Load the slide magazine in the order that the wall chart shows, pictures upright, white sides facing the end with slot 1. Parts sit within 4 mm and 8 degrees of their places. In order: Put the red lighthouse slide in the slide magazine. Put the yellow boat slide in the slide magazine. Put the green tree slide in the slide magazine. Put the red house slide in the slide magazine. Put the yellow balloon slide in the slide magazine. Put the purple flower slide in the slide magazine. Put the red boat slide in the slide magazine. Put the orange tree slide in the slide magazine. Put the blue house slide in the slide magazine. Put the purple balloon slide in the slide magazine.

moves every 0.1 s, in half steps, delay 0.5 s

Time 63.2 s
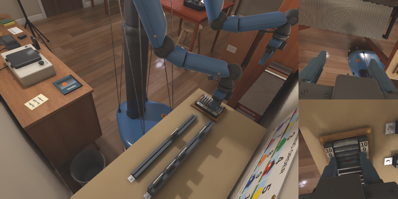C548 R602672403500600500432500427053e525598421 L671633457500600500431500427094e602596490

R500484500
R500466500
R498448498
R494434493
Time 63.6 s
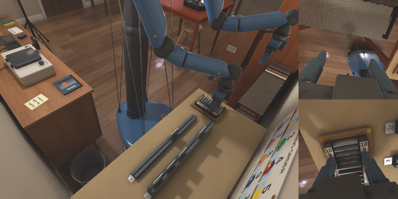C548 R601672403500600500432500427062e525598421 L672633457500600500431500427094e602596490

R490434482
R482442473
R475458460
R468472447
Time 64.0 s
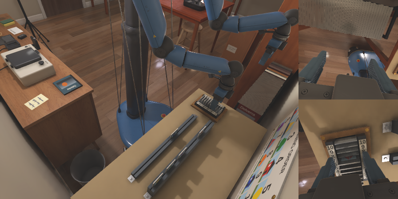C548 R601666403500600500432500427062e524599421 L672633457500600500431500427094e602596490

R461484433
R455494424
R450500417
R449500413
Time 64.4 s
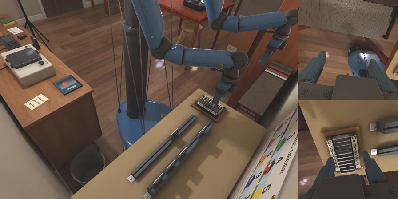C548 R598653397500600500431500427062e521600420 L672633457500600500431500427094e602596490

R447500413
R449500415
R453502420
R458506427
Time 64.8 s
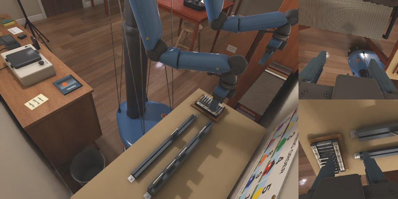C548 R590651383500600500431500427062e518600417 L672633457500600500431500427094e602596490

R468508447
R481510469
R491508486
hold
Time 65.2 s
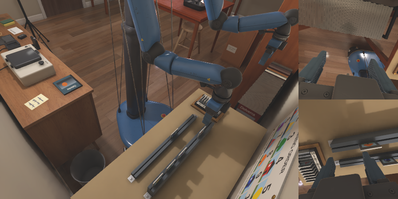C548 R577651362500600501431500427062e514600410 L671633457500600500431500427094e602596490

hold
hold
R500512502
R502524502
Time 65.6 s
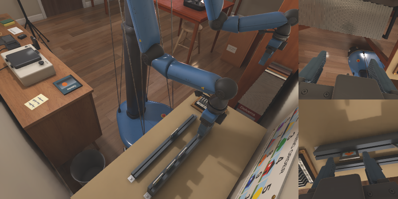C548 R572653354500600500432500427062e513600407 L671633457500600500431500427094e602596490

R502528502
R502526500
R500520500
R498512500
